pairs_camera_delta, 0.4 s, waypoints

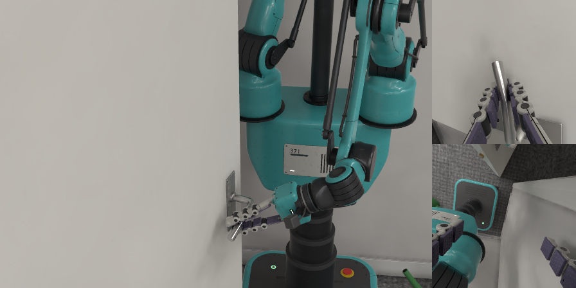R -47 -178 1683, 3 84 54, -99 -5 14, 116. L 47 178 1546, -86 36 36, -49 -74 -46, 15. Camera 1983, -3 -84 -53

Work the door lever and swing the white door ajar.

R: position x=+1 y=+0 z=-1 rotation rx=+0.0 ry=-0.1 rz=+0.1 | L: position x=+65 y=+9 z=-46 rotation rx=-10.7 ry=+2.7 rz=+8.7 grip=-15
